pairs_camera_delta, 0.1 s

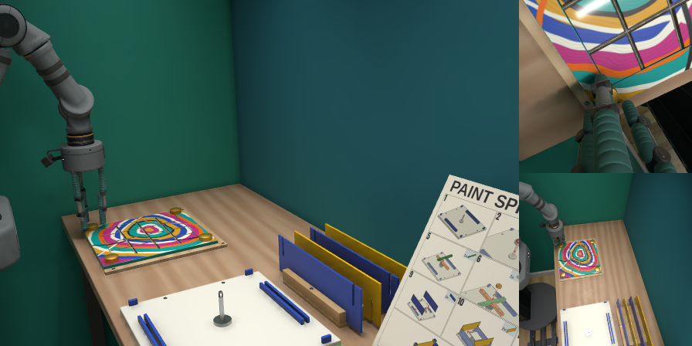R -430 118 1430, 4 96 27, 66 18 -73, 42. Base. Camera 522, -5 -96 -27

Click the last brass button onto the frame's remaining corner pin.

position x=+0 y=-1 z=+0 | base forward=+0 left=+0 turn_left=+0.0
